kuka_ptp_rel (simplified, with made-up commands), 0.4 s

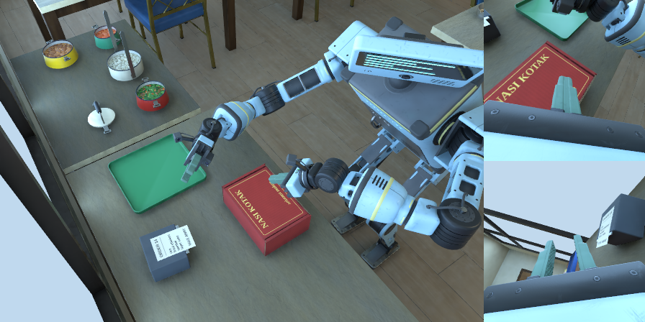R joints 94 22 -35 62 -62 26 -6, 813 -152 179, 73 67 15, 40 -24 -88, 32. L joints 135 33 -92 99 -84 39 3, 605 -8 157, 35 -71 -61, -90 -44 0, 0. Torso joints 267. Base. Camera 1077 587 1175, -33 -54 -78, -84 55 -2

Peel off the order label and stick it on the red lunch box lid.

R: PTP_REL {A1 4.51, A2 2.62, A3 -10.48, A4 -1.42, A5 -0.55, A6 -0.31, A7 21.53}
L: GRIP(0.3)
